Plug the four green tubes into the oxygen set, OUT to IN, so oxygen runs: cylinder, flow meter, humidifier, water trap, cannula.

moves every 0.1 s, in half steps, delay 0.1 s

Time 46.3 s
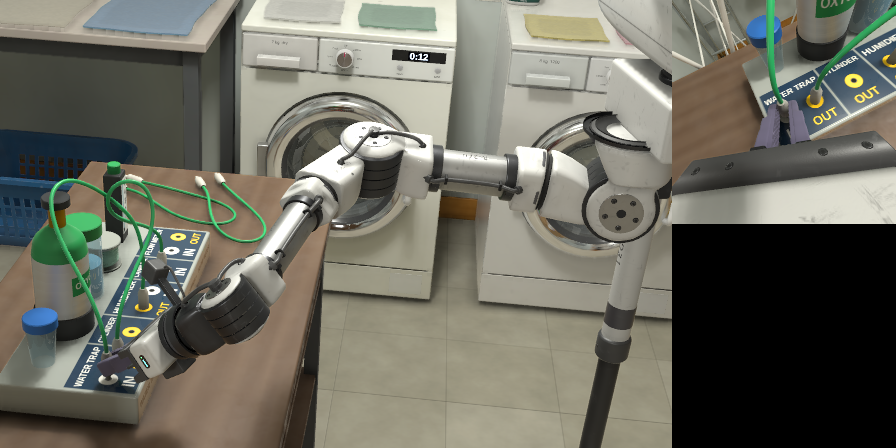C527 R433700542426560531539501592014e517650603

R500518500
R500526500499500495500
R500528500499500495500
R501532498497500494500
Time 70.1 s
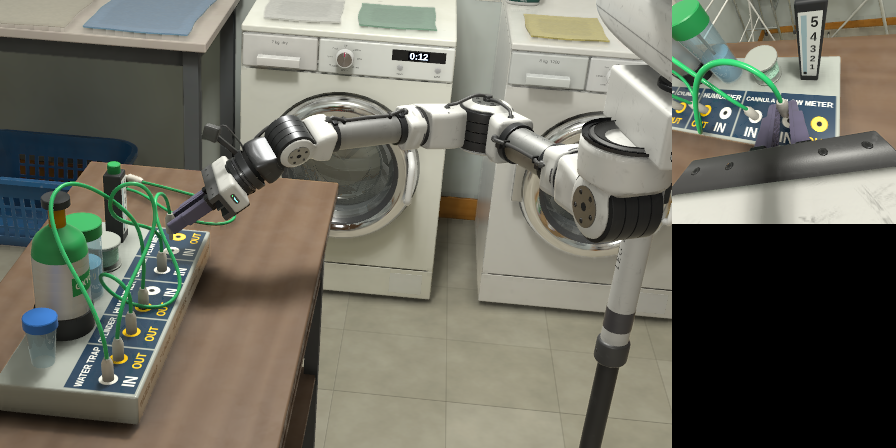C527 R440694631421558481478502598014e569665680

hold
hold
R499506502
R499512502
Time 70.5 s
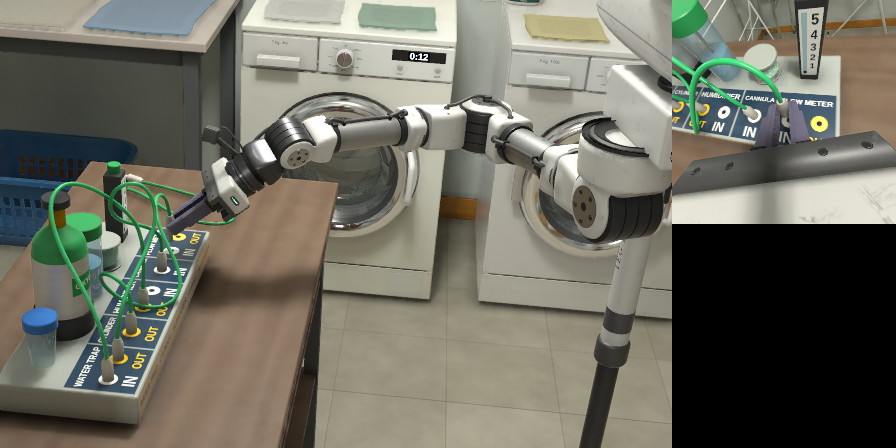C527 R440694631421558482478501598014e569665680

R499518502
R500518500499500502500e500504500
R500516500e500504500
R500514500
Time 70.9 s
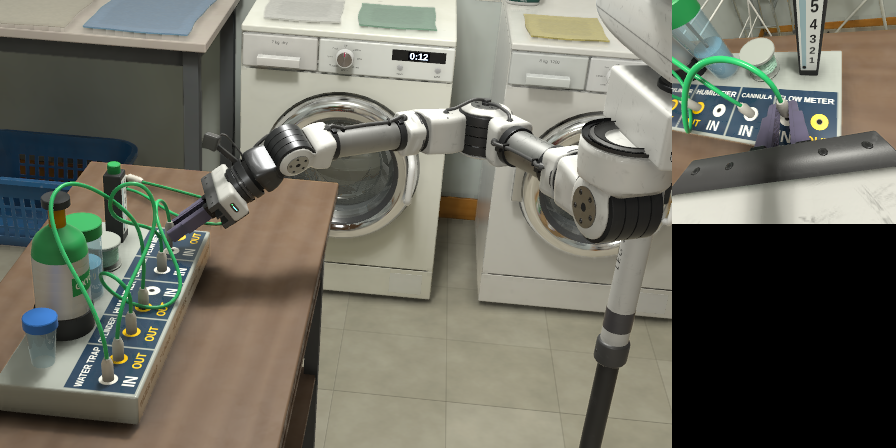C527 R440698631420557481478501598014e569667680

R500512500
R500512500
hold
hold
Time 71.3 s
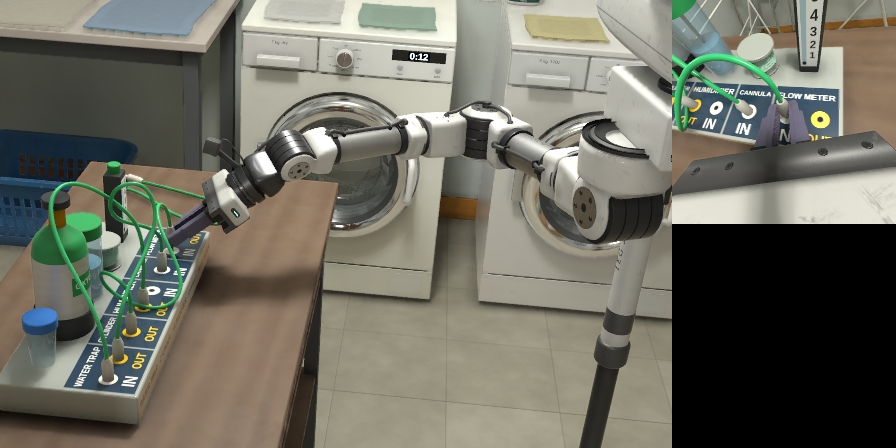C527 R440699631420557481478501597014e570668680

hold
R500512500501500498500
R500520500
R500526500500500496500
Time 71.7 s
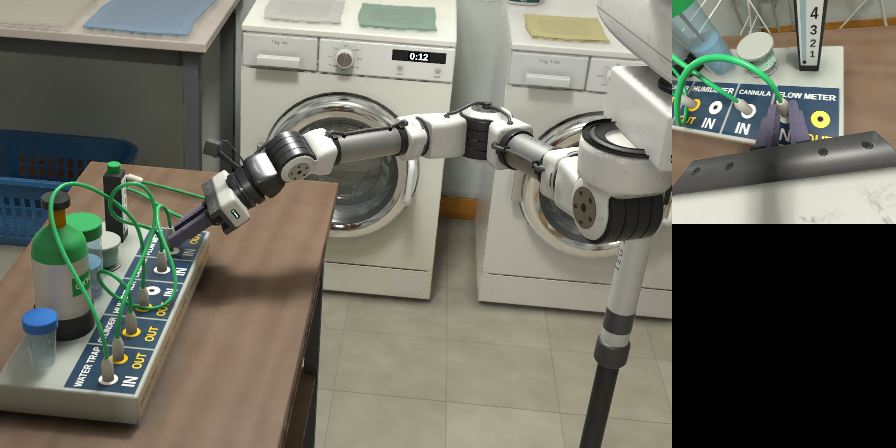C527 R441700631420557481478501597014e570668680

R499528502501500494500
R499534502502500492500
R500538500502502492500
R500536500501502491500
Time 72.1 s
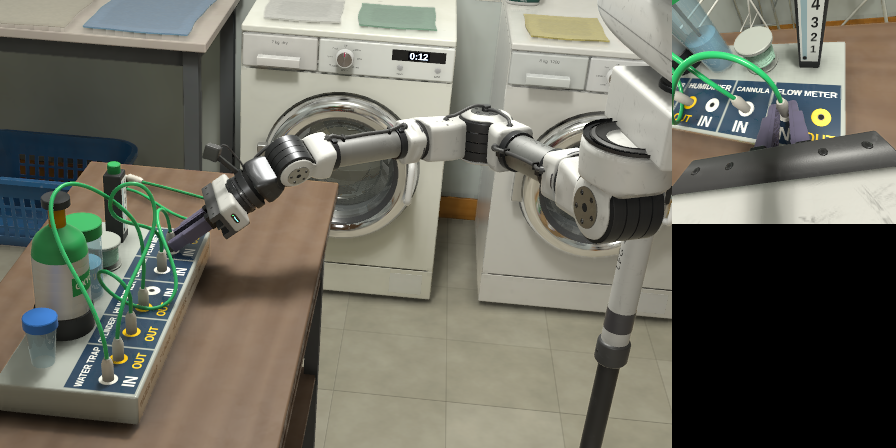C527 R441702631420558481477501597014e570670680

hold
R499524502501500494500
R499514502500500496500
R499506502500500496500
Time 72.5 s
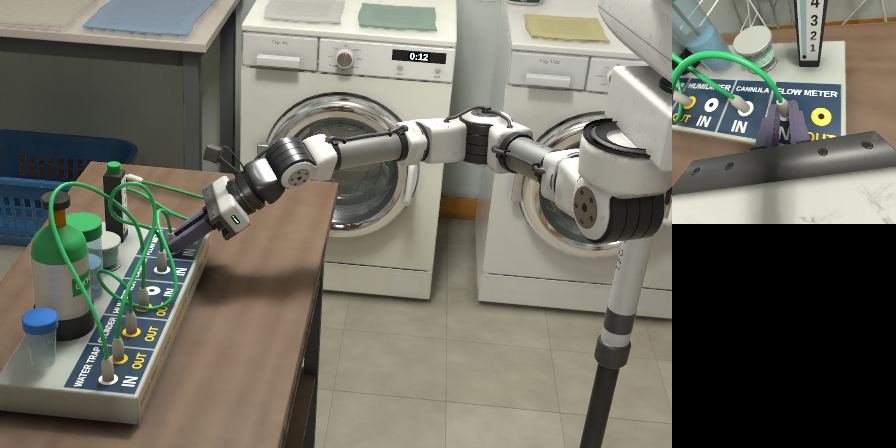C527 R441702631420557481478501597014e570671680

R498498499501500498500
R498496499
hold
hold
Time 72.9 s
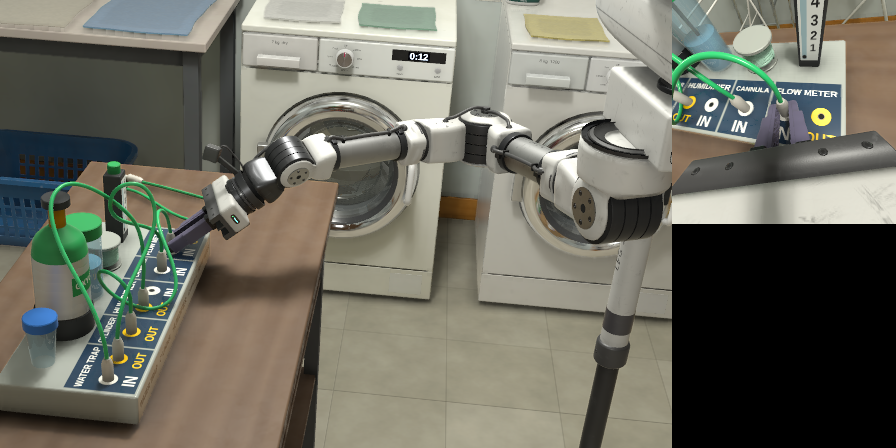C527 R441702631421558481478501597014e570670680

R499498502500502500520
hold
hold
R500500500
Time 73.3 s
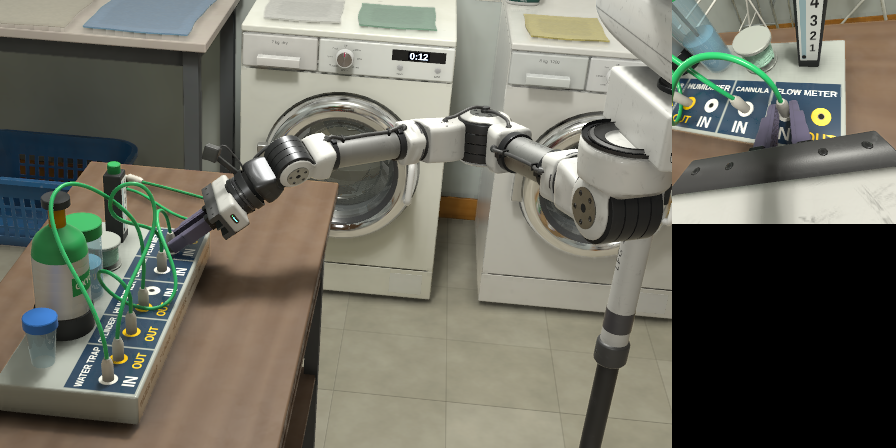C527 R440702632420558482478501598023e570670680

hold
hold
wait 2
R514484508499494497500e516474509
R529466517501488494500
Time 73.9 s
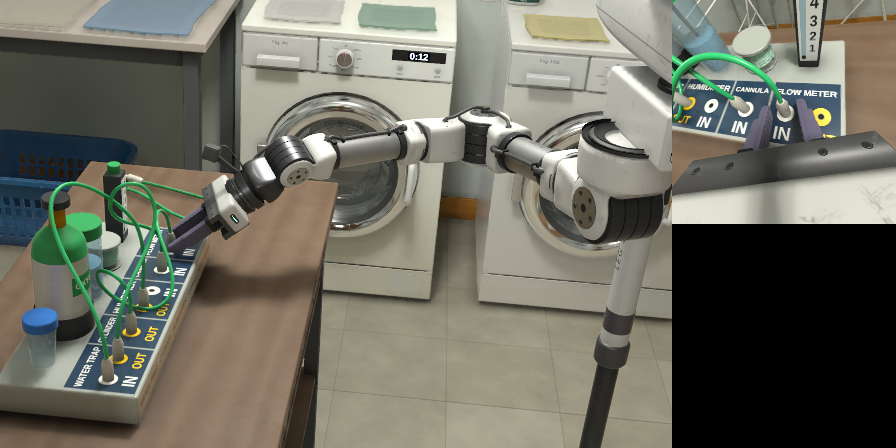C527 R440702631420558482478501598034e570670680

R537448531505482487500
R536446533506476482500
R529446533507472481500
R524452530506472482500
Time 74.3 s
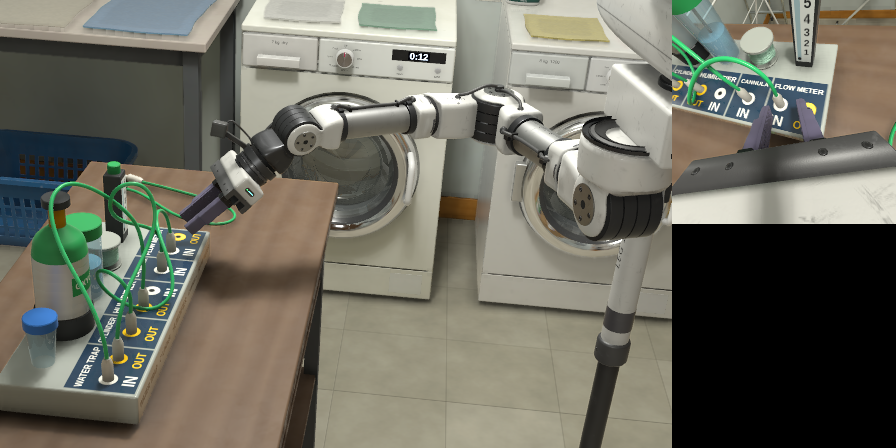C527 R447693636428564475467500594034e574660683

R517458526506476485500
R513468521505480487500
R507482511505488491500
hold
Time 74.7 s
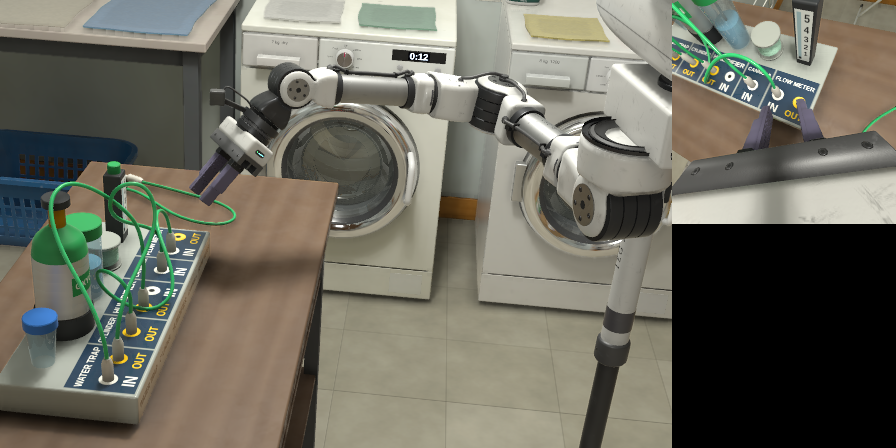C527 R451684642440573466452501587034e574656682

hold
hold
R499500502 B500500499
B504498490
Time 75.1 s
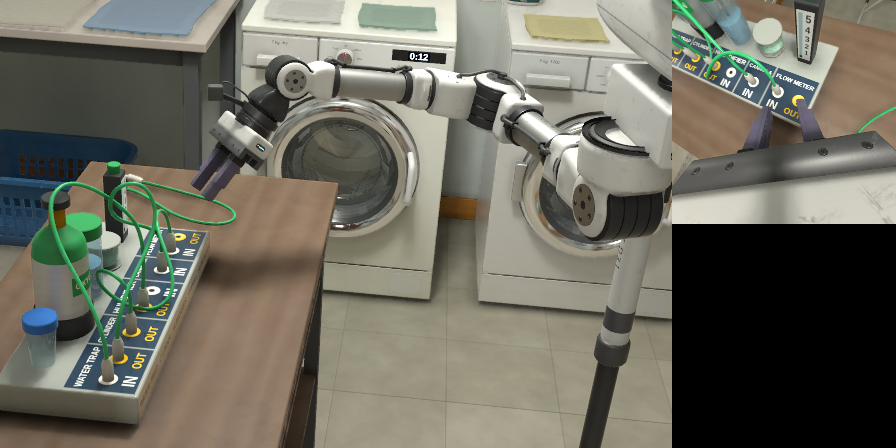C527 R451684642442574466450501586034e573655682

B511496474
B519493456
B524490442
B527489437
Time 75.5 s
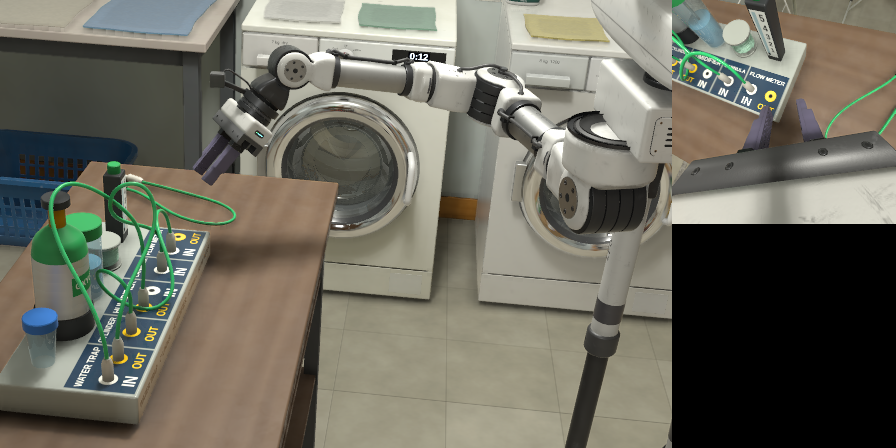C527 R450683662439574471457500591034e574655689

B526489439
B522491448
B515494463
B507498482
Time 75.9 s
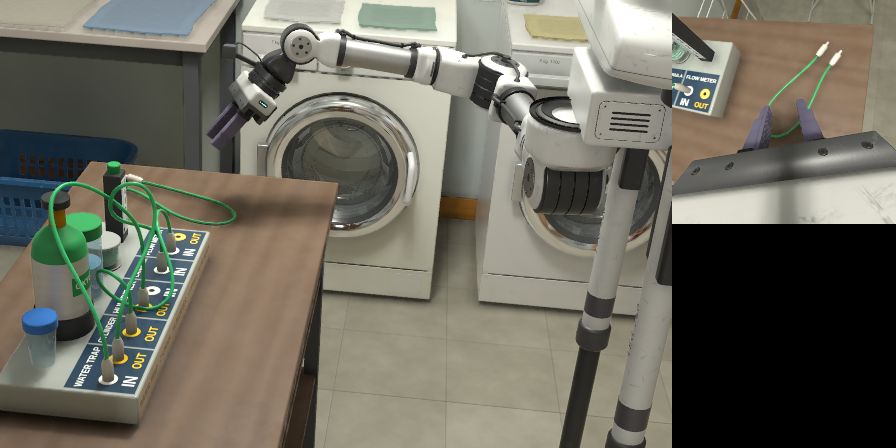C527 R451684699435574481473501596034e578655706

hold
hold
hold
hold
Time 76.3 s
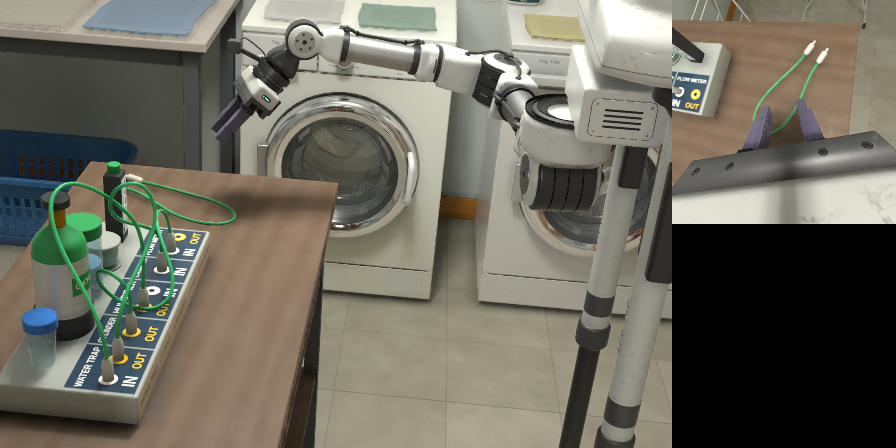C527 R452683702435574482474501597034e579655709

hold
hold
R496502502504482489500
R492506507510460476500
R487506506517442463500
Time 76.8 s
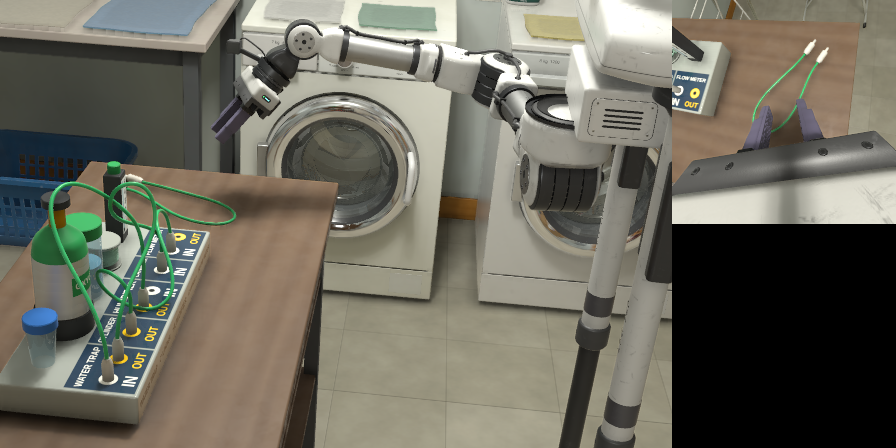C527 R451684703438576481471500596034e577655709

R487506506523432460500
R487504506530426460500e363450441
R483504509537424464500e366450429
R479502508543422470500e377456421
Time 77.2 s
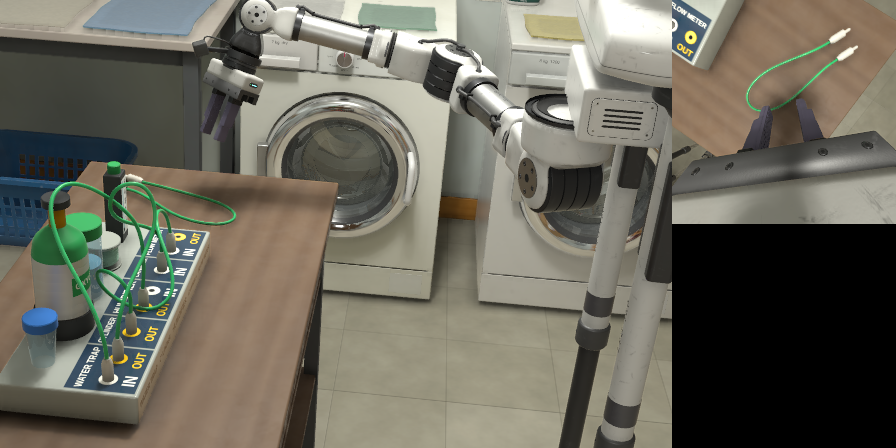C527 R449685704471592472431500573034e553648701

R475504511546422473500
R467506513549424480500
R458508513551424488500
R446512513551422495500
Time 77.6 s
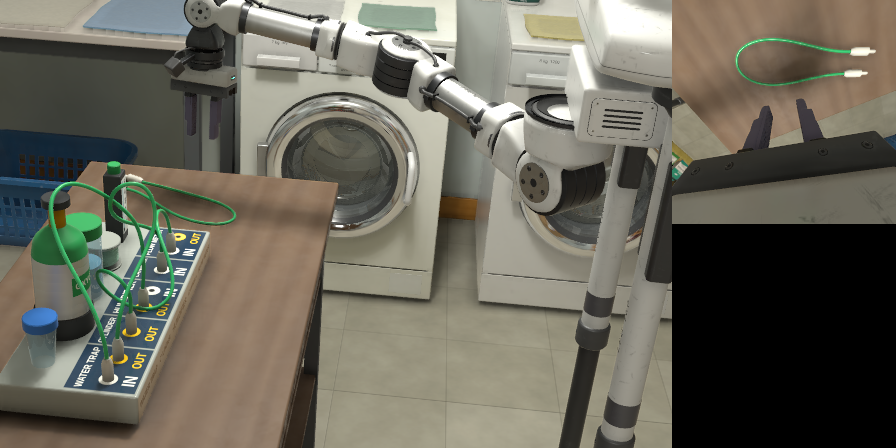C527 R444686706498600494404500527034e531642685

R436514514552420502500e482490480
R422516510551420509500e493494492
R412520509546422516500e499504502
R402526505542424522500e507514511
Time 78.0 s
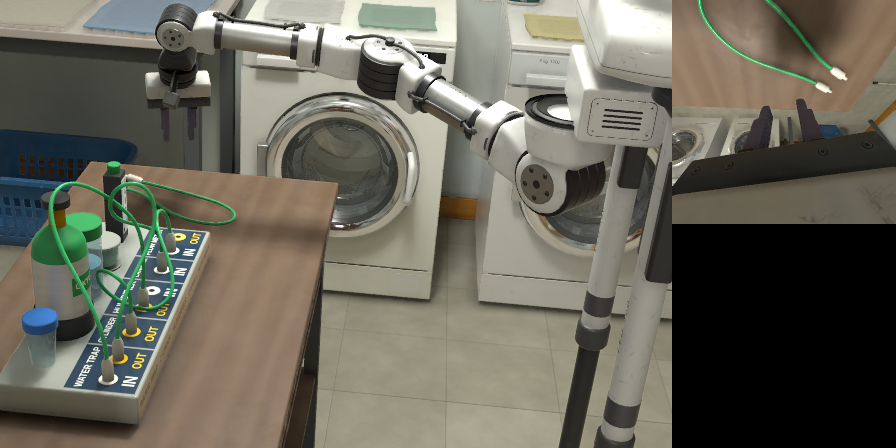C527 R431689708492596528404500472034e525641680

R402532505538426527500e514522520
R412540504531434527500
R428548504523444525500
R451556504513462517500
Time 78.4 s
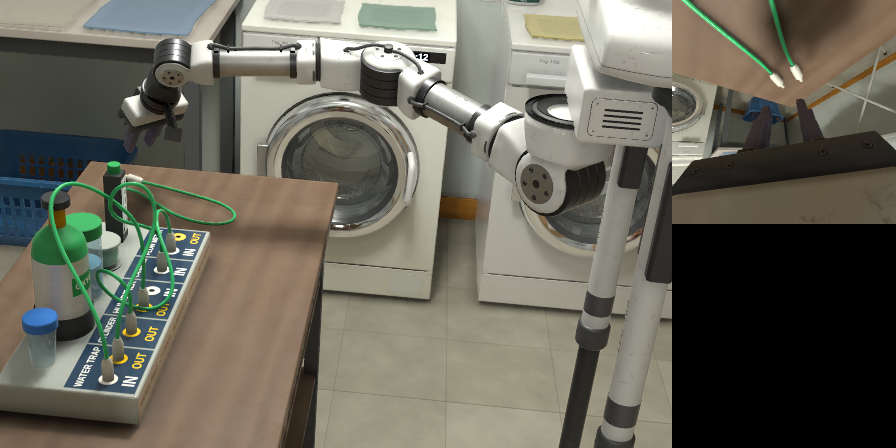C527 R412695709460582540430500429034e526645682

R473556503507480511500
R488536500
R497514501501498503500
R500500500
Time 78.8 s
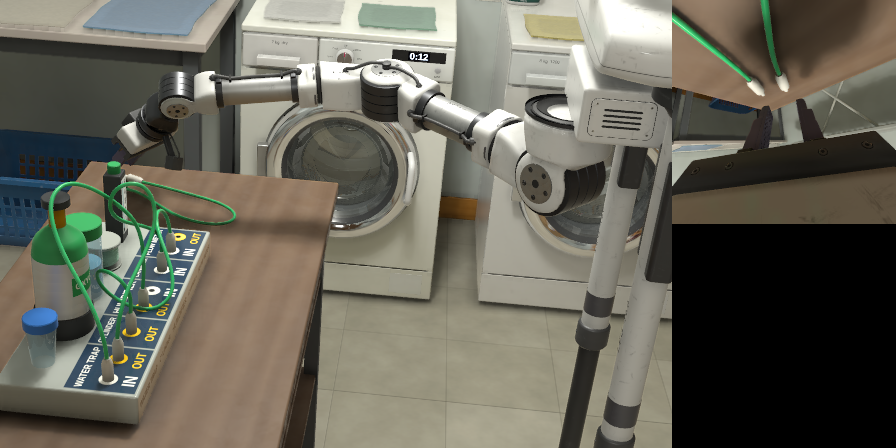C527 R405705710447576537443500418034e527653684

hold
R500504500498500499496
R498514499497496498500
R495526497496492495500
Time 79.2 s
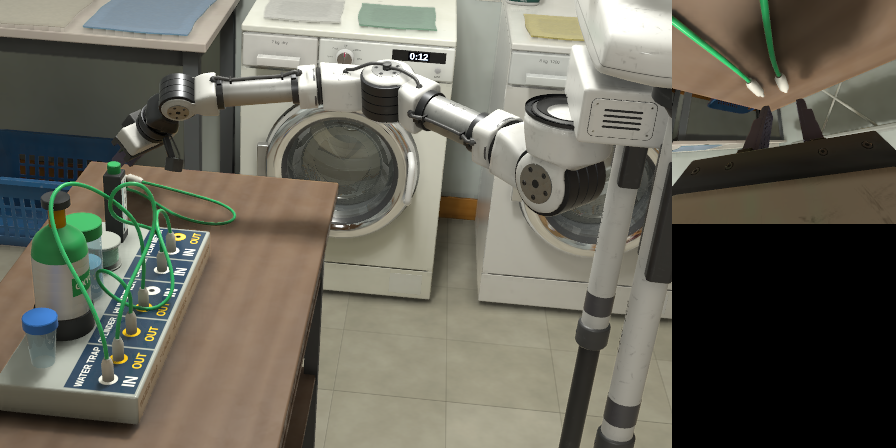C527 R405705710446576537443500418034e527653684

R495532497496492495500
R497532498498494496500
R498528499
R498522499498498499500
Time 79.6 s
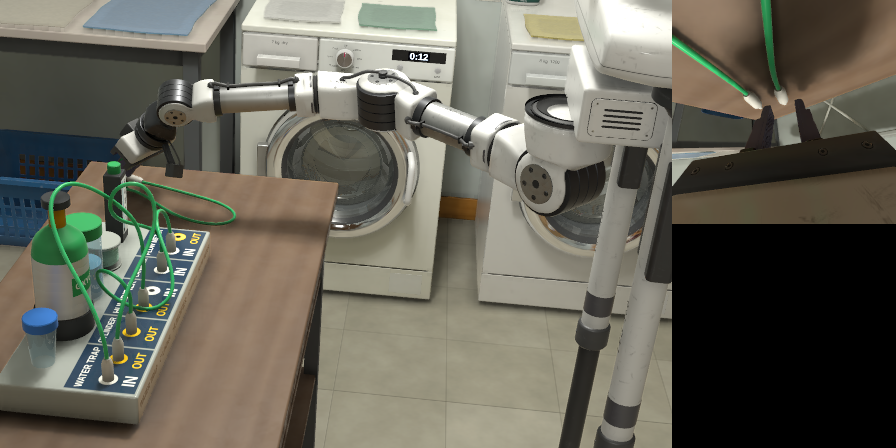C527 R405711709447578532447500415030e526657683

R500518500
R500516500e498502499
hold
R500502500
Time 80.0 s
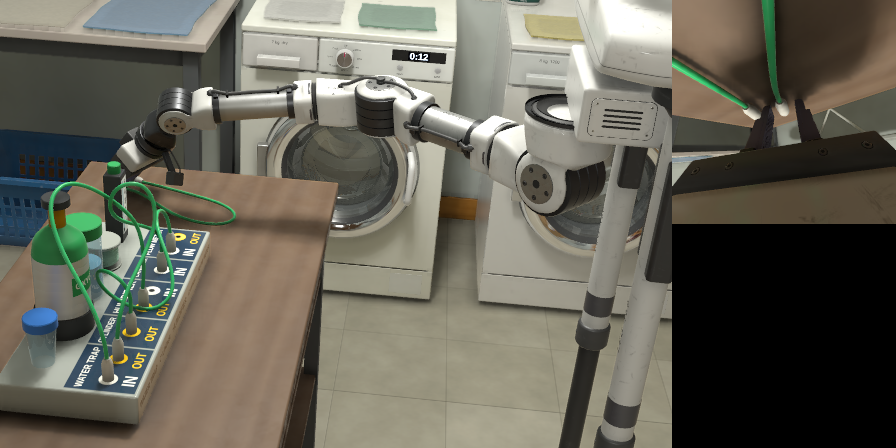C527 R404715709447579531448499414030e525659682

hold
R500500500500500500470
hold
hold
hold
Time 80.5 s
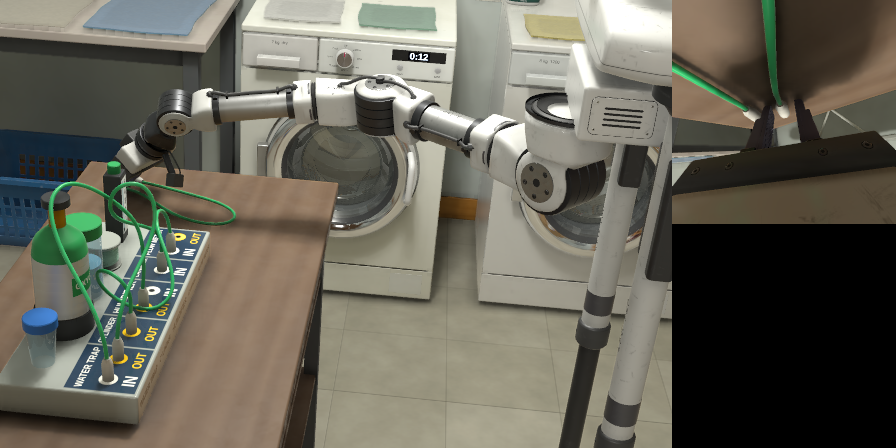C527 R404715709447579531448499414022e525659682

hold
hold
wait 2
R508468498499502497500
R519434491498504496500
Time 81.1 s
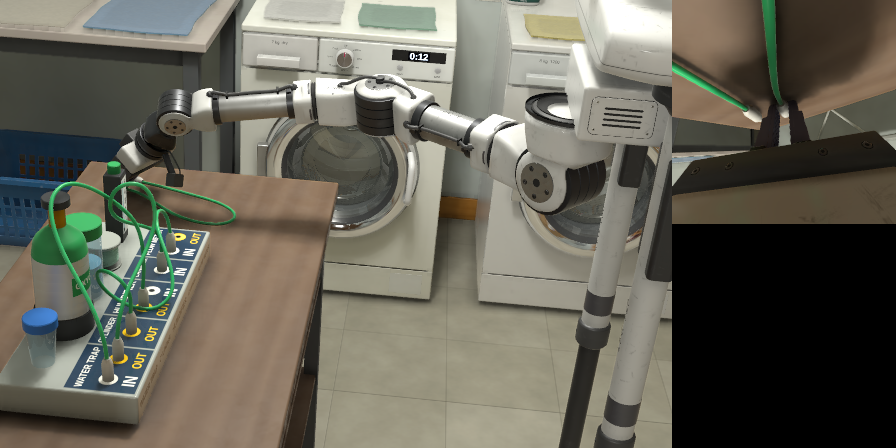C527 R404715709447579531448499415014e525659682

R540404479495506493500e531432523
R559398470494510487500
R576396461491514483500
R587402454488518481500
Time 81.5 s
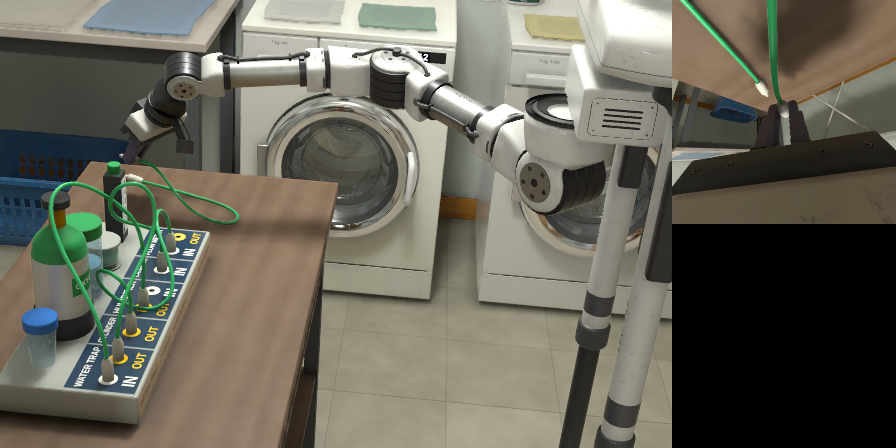C527 R413696704454583532444500417014e530647686

R596410450484524479500e542424511
R600416447483528478500e539428504
R604420440479534476500e531444502
R604426433475540476500e524468502
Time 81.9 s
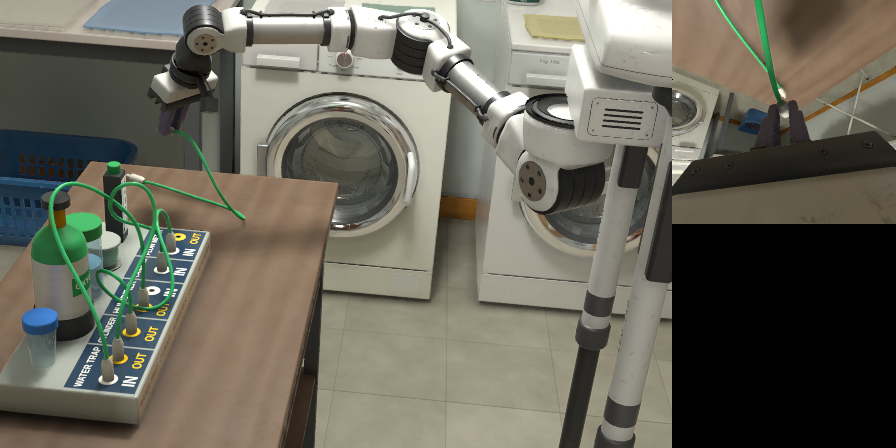C527 R433678694470591529431500428014e539632689

R598434420470548476500
R588442408466554475500
R569450394460560477500e491478483
R548462387454566480500e486488485
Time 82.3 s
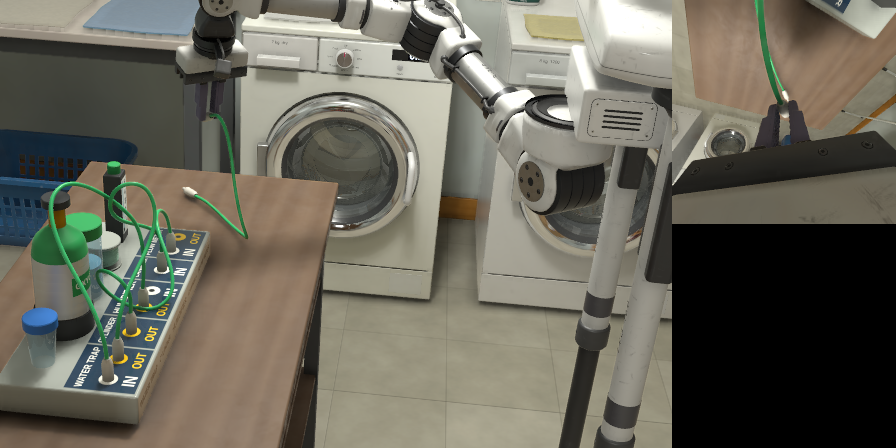C527 R452665677493599514411500455014e543626689

R524480387451570485500
R505500396447572492500
R486524413444574500500e507548527
R472544433443574506500e527558541
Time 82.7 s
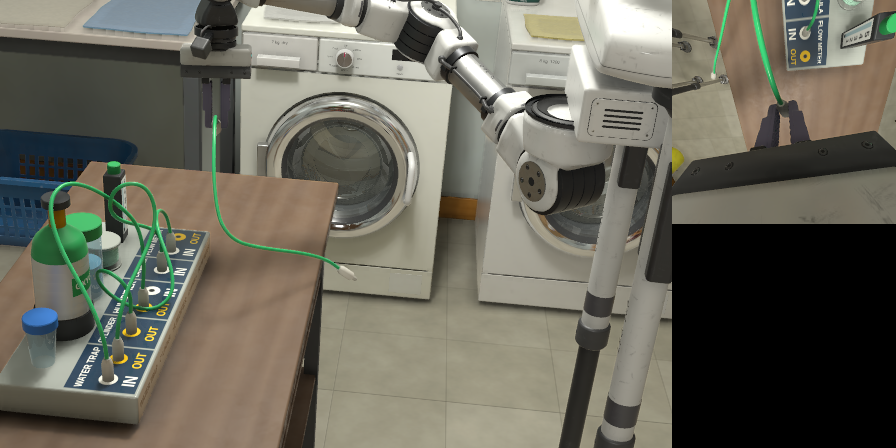C527 R456662656500598481400500502014e541626688

R464558451445574512500e540574551
R458566464447574520500e559582558
R455570474450572526500e567586555
R457568482454570531500e571582549
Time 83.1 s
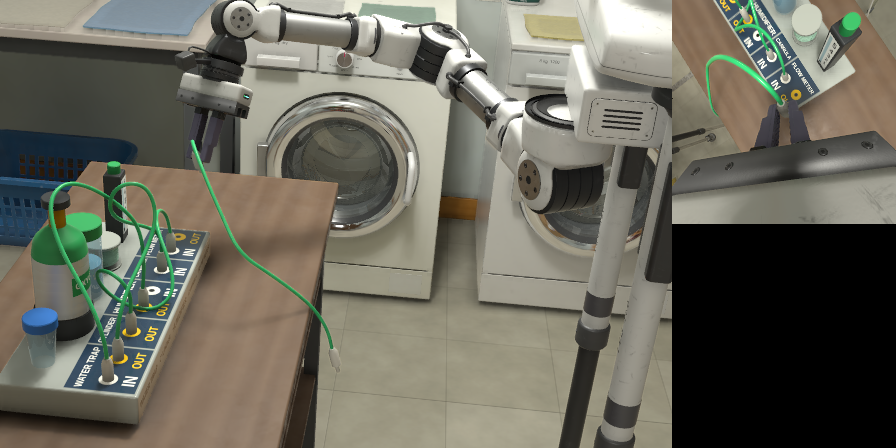C527 R449674647473584453414501551014e548639697

R464566486463560532500e568568538
R472564488471550529500e557552526
R483562493481532521500e531538514
R491556495488518512500e515528506
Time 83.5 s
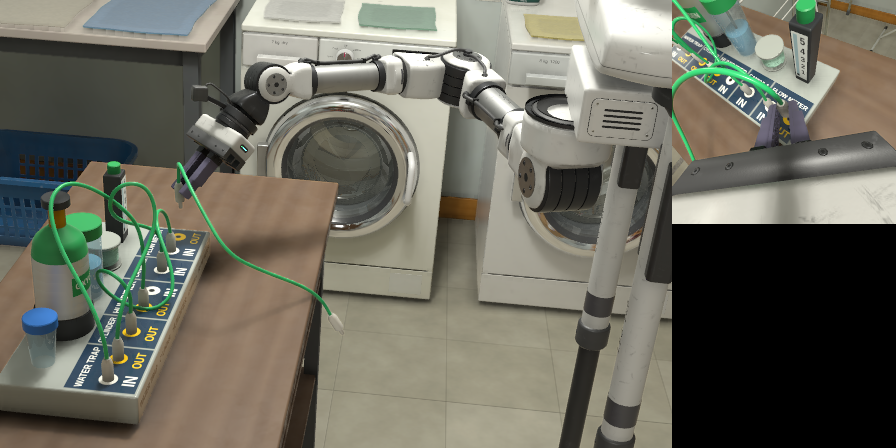C527 R442687644439564453440501580014e561653705

R497536498
hold
hold
hold
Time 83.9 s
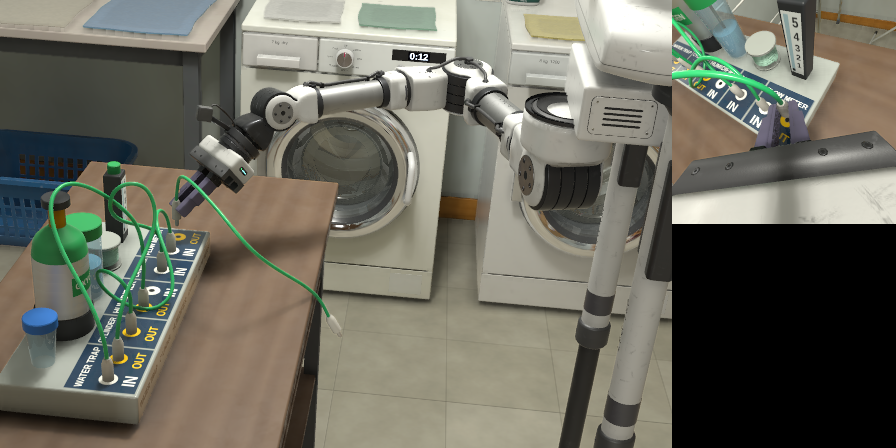C527 R441693644435561454443502582014e563657706

hold
R501508498
R504514498
R505520496
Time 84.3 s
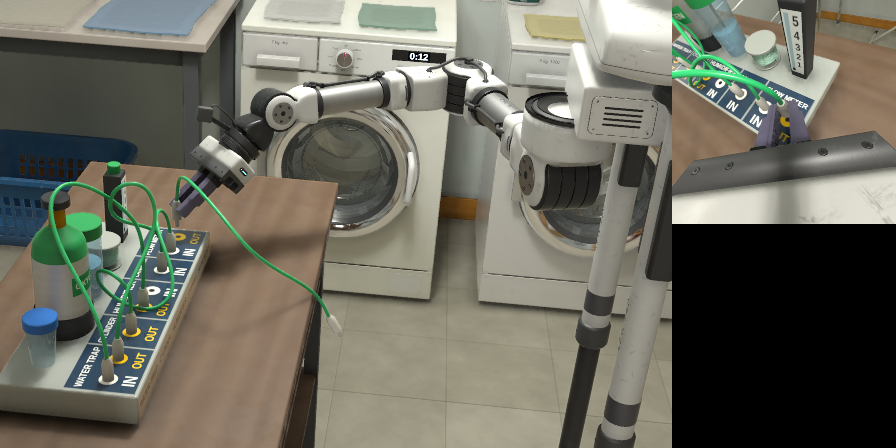C527 R441694644435561454443502582014e563657706

R502520497
R501518498
R500514500
R500512500
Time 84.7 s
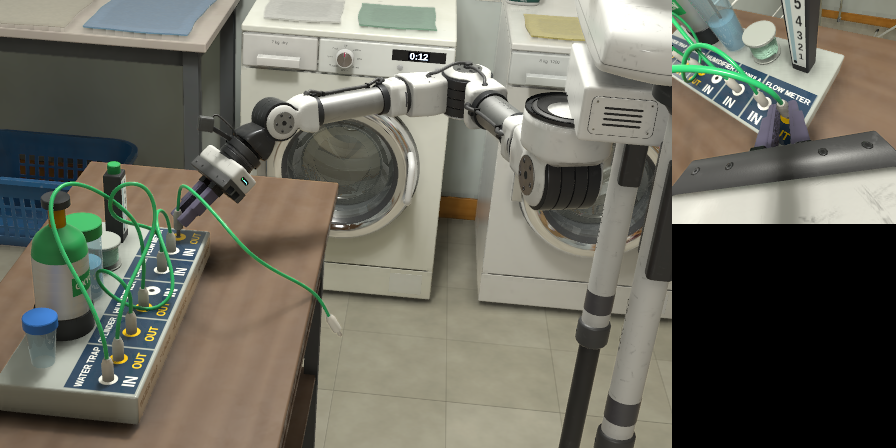C527 R442698643435561454443502582014e563659706

R500512500
hold
R502506501500500500500
hold
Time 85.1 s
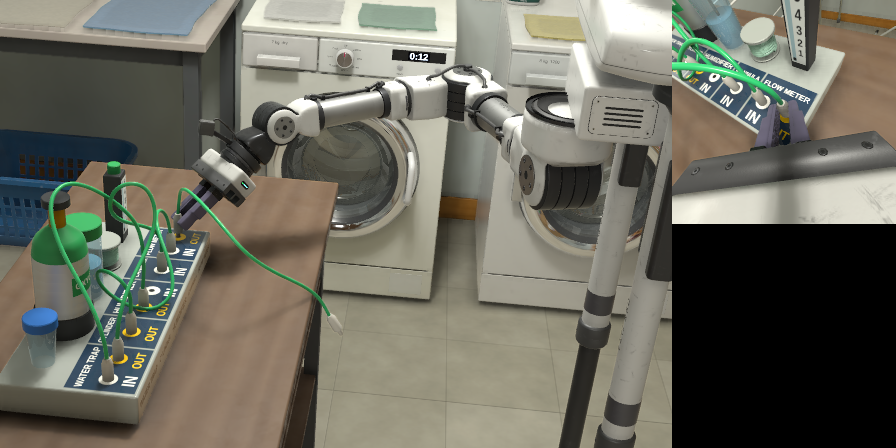C527 R442699643435560454443502582014e564660706

hold
R500512500502500497500e495494501
R500520500e492490498
R502526501503500495500e495496501
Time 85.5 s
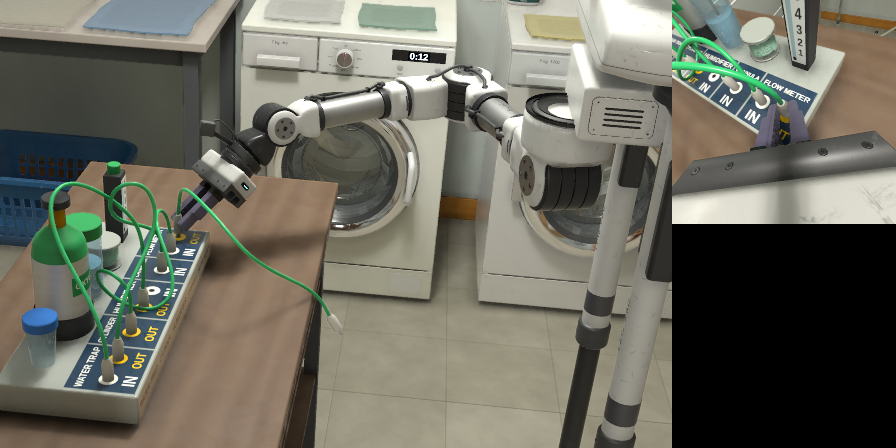C527 R442699643434560454443501582014e564660706

R502528501e495502501
R502534501504500493500
R502540501505500491500
R502540501
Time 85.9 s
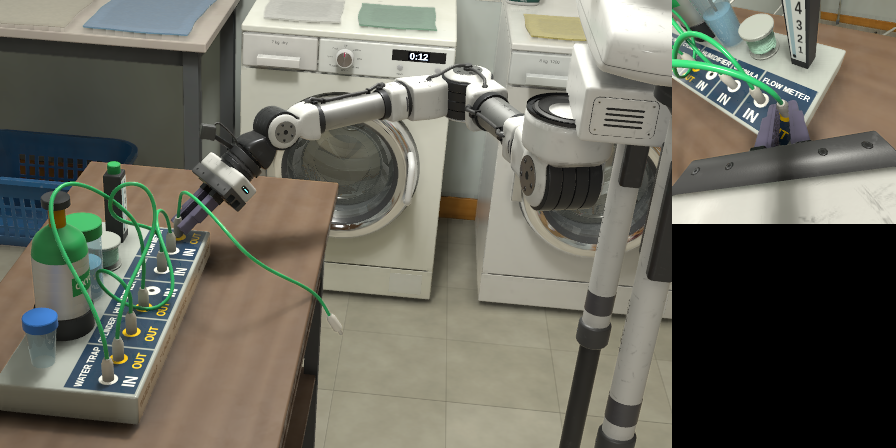C527 R442701643434560454443501583014e564660706

hold
R502524501502500492500
R502514501501500494500
R502506501500500496500
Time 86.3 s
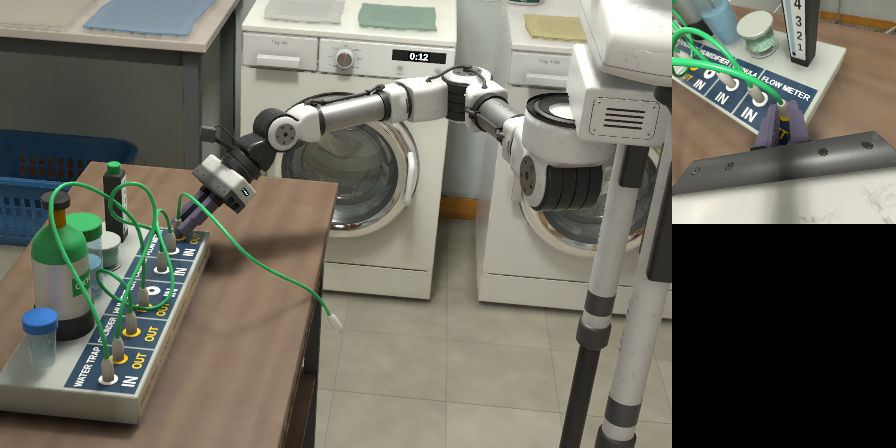C527 R442701643434560454444501583014e563661706

R502498501499500497500
R502496501
hold
hold
R502498501500500500520
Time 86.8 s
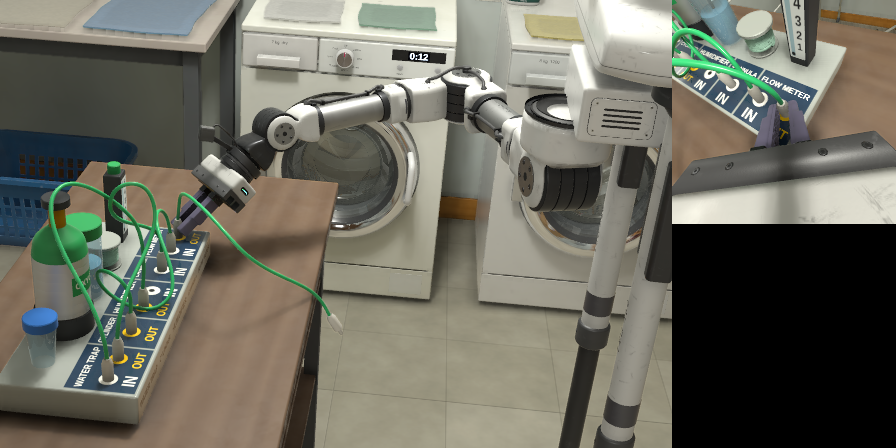C527 R442701643435560454444502583014e564661706

hold
R502500501
hold
hold
hold
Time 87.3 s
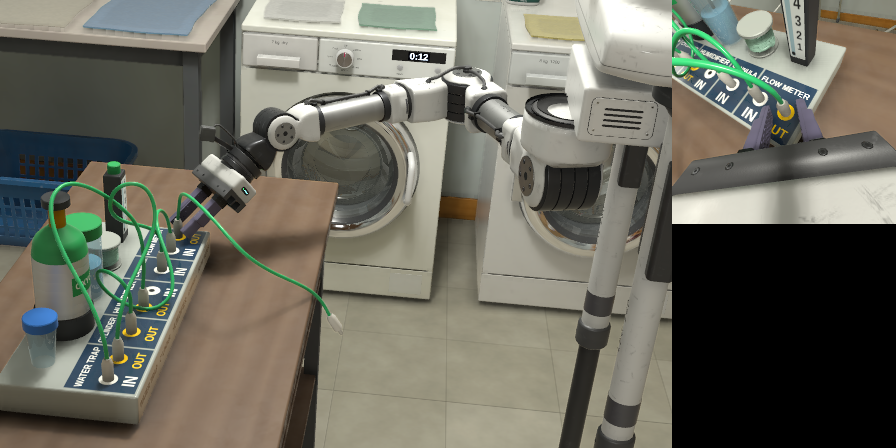C527 R442701644434560454444501583034e564661706

hold
hold
R520486514502500497500
R541470529504500493500
R556460539506500490500e553458512
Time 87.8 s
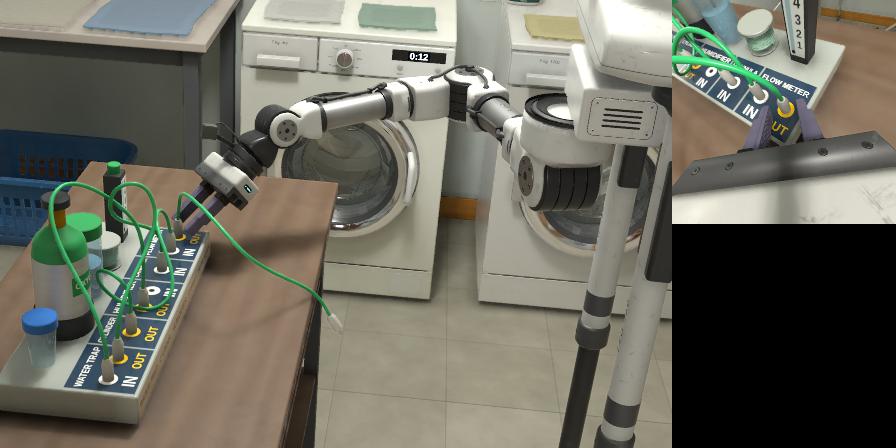C527 R444700645435561455444502583034e565660706

R558460539509498484500e548448509
R552466535513498482500
R539468528512500484500
R523488516506500490500
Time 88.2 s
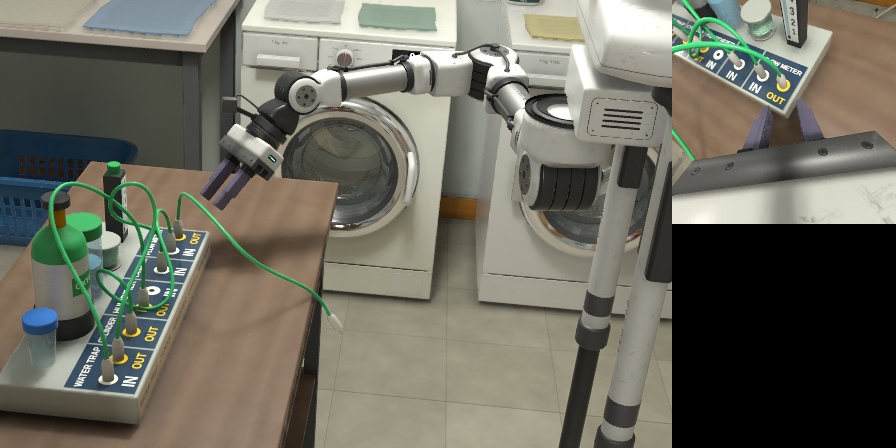C527 R455692653442571459443501582034e574651708

R508494507
hold
R500500500
B499500500
B491498500
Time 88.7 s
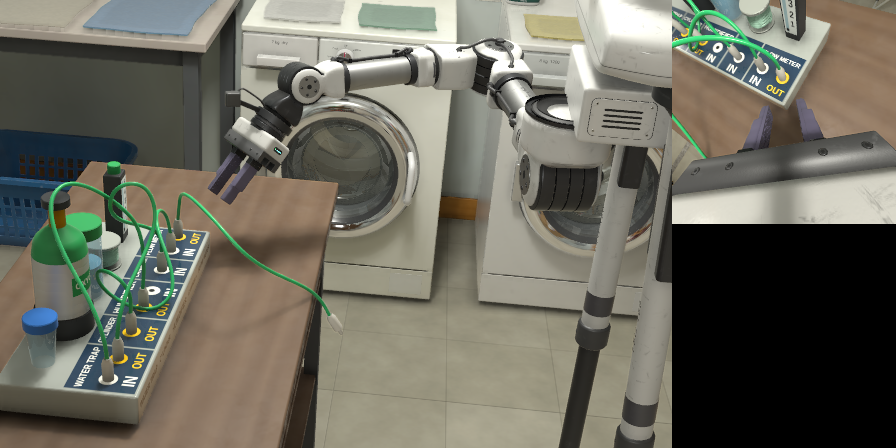C527 R457691654444573460443502582034e576648708

B477494500
B461490501
B450487501
B446486501
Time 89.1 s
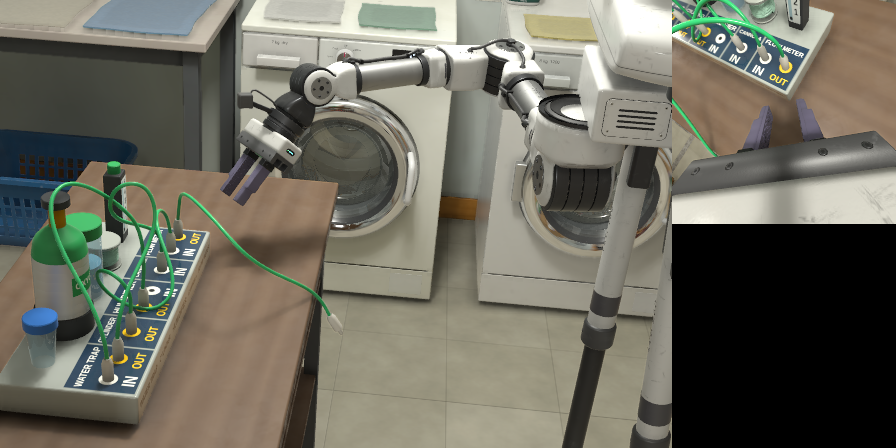C527 R465691655445573460443502582034e584648709

B450487500
B462490500
B478494500
hold
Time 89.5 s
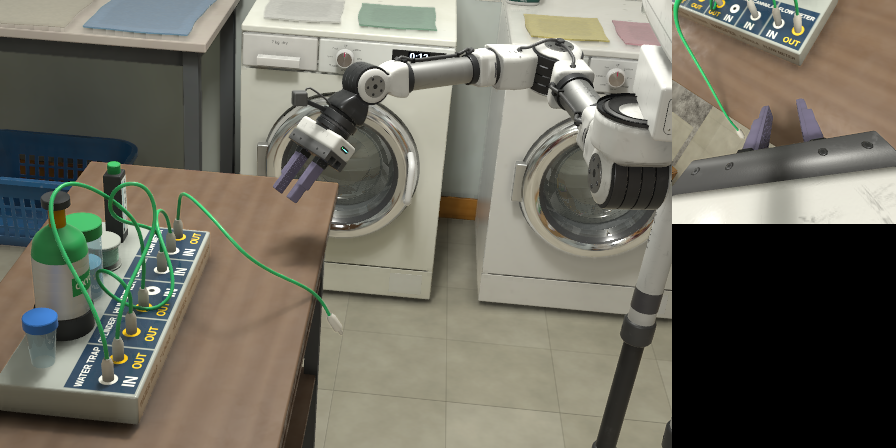C527 R486690658444573460443502582034e604648712

R496504500501500498500
R498502499
hold
hold
